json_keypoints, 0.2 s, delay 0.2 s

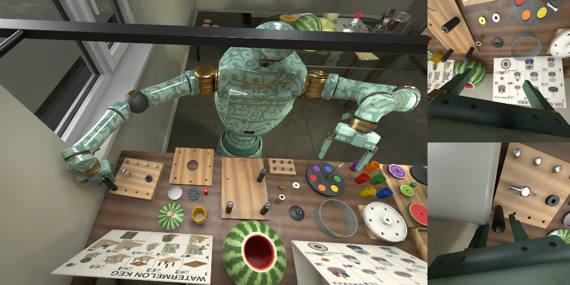R 517 -633 120, 0 0 -100, -40 92 0, 44. L 473 248 309, 48 -16 -86, 34 94 1, 110. Base. Camera 810 -176 877, -56 -2 -83, -5 100 1
{"right": {"points": [516.9, -632.5, 239.8, 529.4, -662.0, 119.9, 503.9, -603.6, 119.8]}, "left": {"points": [415.7, 268.0, 412.2, 495.2, 309.4, 309.2, 450.6, 187.2, 307.9]}, "base": [0.0, 0.0, 0.000]}

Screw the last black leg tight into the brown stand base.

{"right": {"points": [516.5, -632.5, 239.5, 523.3, -648.3, 119.6, 509.8, -617.4, 119.5]}, "left": {"points": [415.6, 268.1, 412.3, 495.0, 309.5, 309.3, 450.5, 187.3, 308.0]}, "base": [0.0, 0.2, 0.000]}
